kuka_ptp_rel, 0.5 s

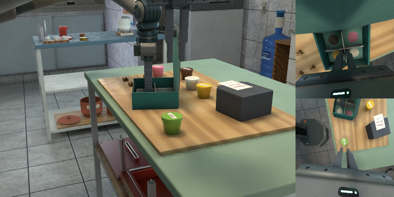R joints 111 44 -95 97 -69 87 -27, 616 -214 225, 3 19 -98, 99 -16 0, 16. L joints 104 24 -112 97 102 -73 59, 612 90 44, -1 0 -100, -18 -98 0, 16. Torso joints 616. Base. Camera 403 -947 377, 18 93 -32, 98 -20 -2

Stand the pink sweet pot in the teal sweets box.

R: PTP_REL {A1 0.00, A2 0.02, A3 0.00, A4 0.06, A5 -0.01, A6 -0.02, A7 0.03}
L: PTP_REL {A1 1.33, A2 0.14, A3 0.82, A4 -0.01, A5 1.33, A6 -1.30, A7 -0.33}
